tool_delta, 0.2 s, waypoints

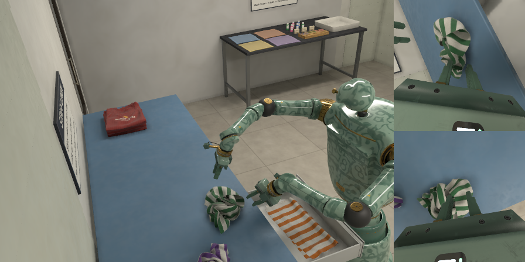R -4 1022 1296, -35 94 -1, -6 -1 100, 32. L 150 1085 1168, -67 68 30, 54 72 -43, 32. Base. Camera 1986, -5 51 86, 100 9 0

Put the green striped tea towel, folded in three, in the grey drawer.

R500500500 L513517528515506487500 B500500500
